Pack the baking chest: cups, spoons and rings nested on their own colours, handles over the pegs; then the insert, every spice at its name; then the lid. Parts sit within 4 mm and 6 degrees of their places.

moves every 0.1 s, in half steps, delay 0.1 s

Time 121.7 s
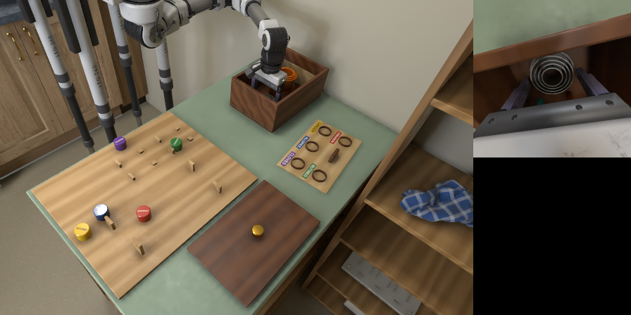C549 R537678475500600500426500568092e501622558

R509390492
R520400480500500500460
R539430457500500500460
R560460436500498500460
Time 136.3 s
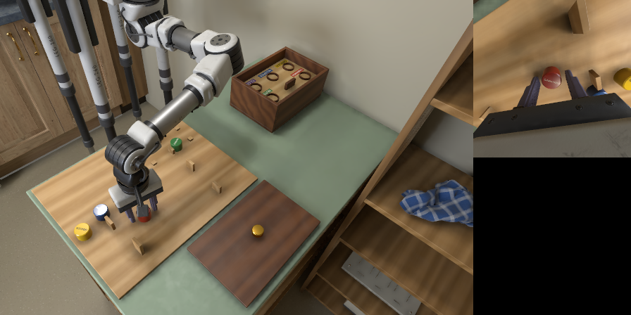C549 R451684358500600500420500439050e499613434

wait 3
R500500500500500500497
hold
hold
R503476503
R509448508
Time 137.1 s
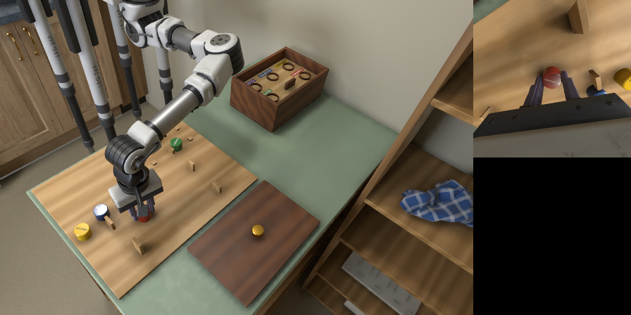C549 R451684358500600500420500439035e499613434

R528430532
R548428557500498500500
R570440581500494500500
R582456595502492501500
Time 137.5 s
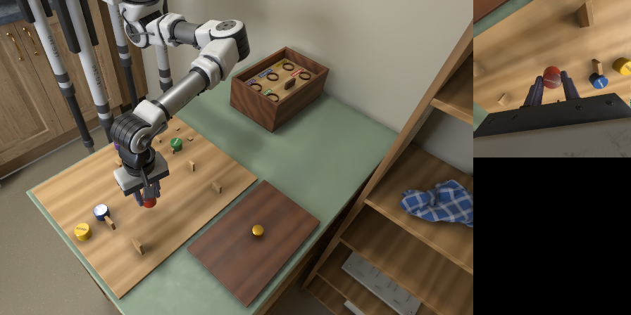C549 R457671364500600500421500439035e503606442

R587470601502488501500e558482616
R589478603500486500500
R589480605500482500500
R589480605503482500500e539514626
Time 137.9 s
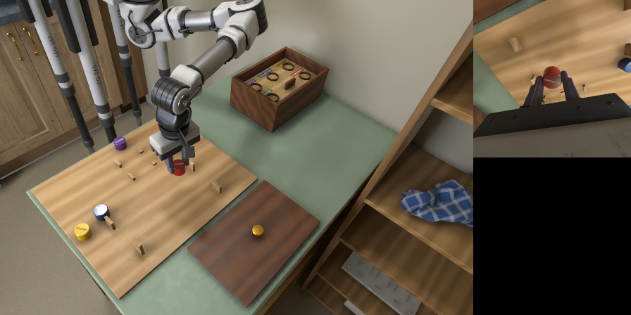C549 R475664385500600499426500433035e515600466

R590480604503480500500e533530624
R590482601502480501500
R590482604502480501500
R589480605500480500500
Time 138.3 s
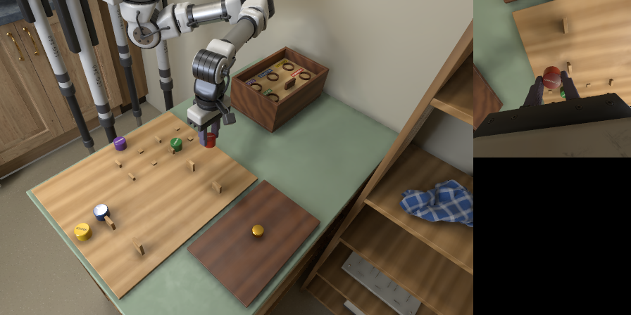C549 R491660404500600500435500424035e522603493

R589480603501480498500
R590482601501480498500
R590482601502480501500e474512604
R589480603502480501500
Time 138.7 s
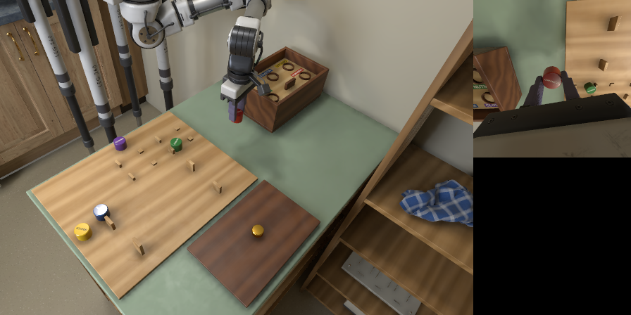C549 R513656429500600500448500415035e518603519

R589480603501482498500e460494587
R589480603501482498500e456486578
R591480602500480500500
R591482602500480500500
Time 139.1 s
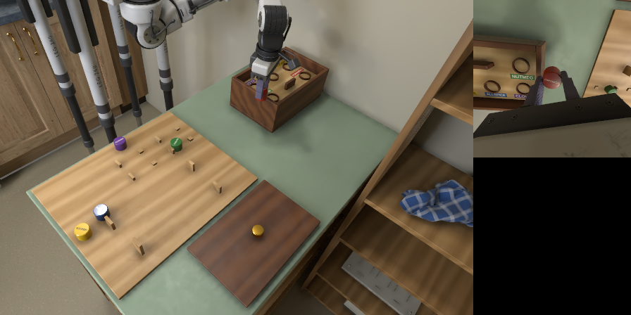C549 R531651451500600500460500408035e510603539

R590482601501482498500
R589482603501482498500
R589484603501484498500
R590490604501488498500
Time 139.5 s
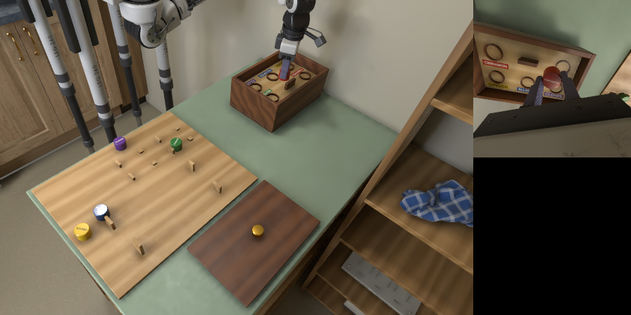C549 R550647473500600500473500404035e504604549

R588506600501492498500
R582524592
R562548569
R537564543
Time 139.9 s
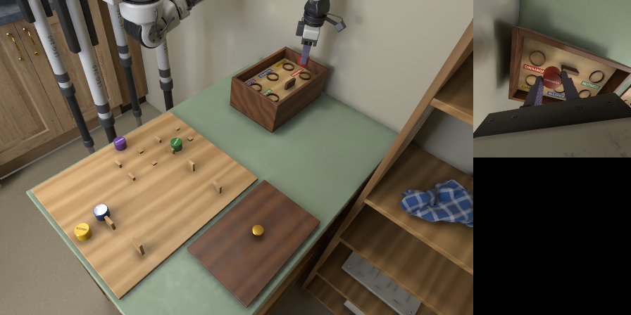C549 R568648494500600500480500402035e502606553

R517562517
R506546502
R501524498500500500500
hold
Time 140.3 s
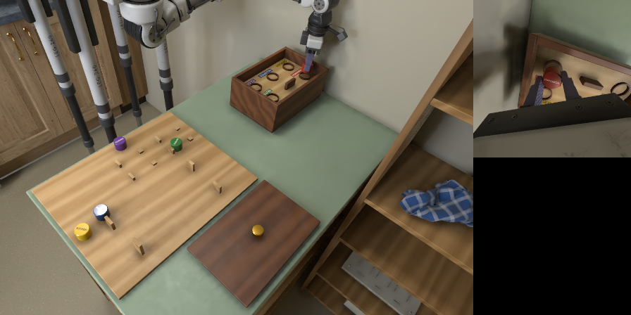C549 R574660500500600500480500402035e502613555

hold
hold
R497510497
R495518496
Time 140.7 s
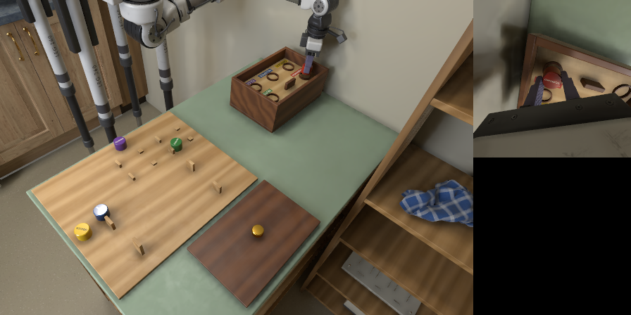C549 R574661500500600500480500402035e502613555

R497520497
R498516499500498500509
hold
hold
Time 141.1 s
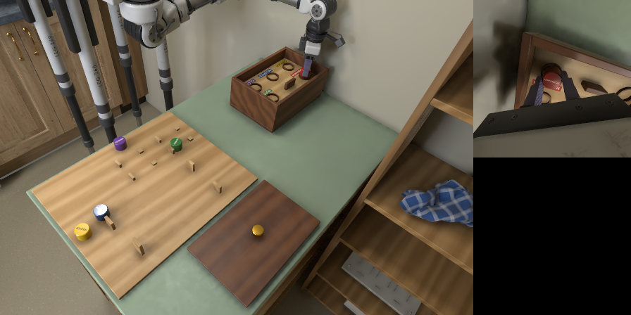C549 R573665500500600500480500402035e502615555

hold
hold
hold
R501476498
R498450496
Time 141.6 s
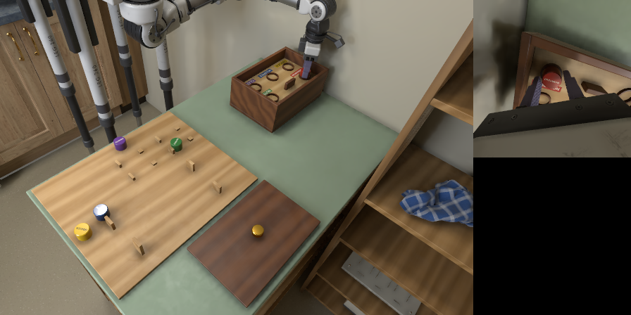C549 R573665500500600500481500402044e502615555

R485436484
R465438467
R440454441e495476496
R419474420500502500506e500486494
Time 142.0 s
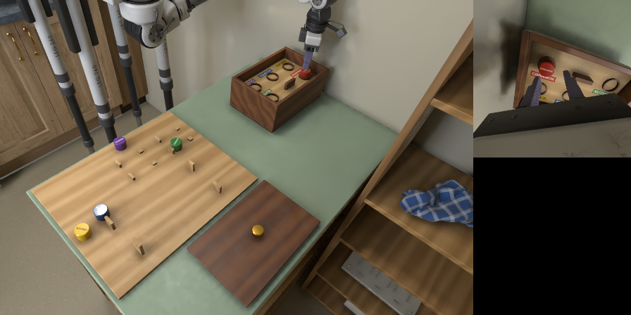C549 R570653496500600500481500402044e501609554

R408492408500504500500
R405504405499506502500
R404510407499508502500
R402512405499510502500
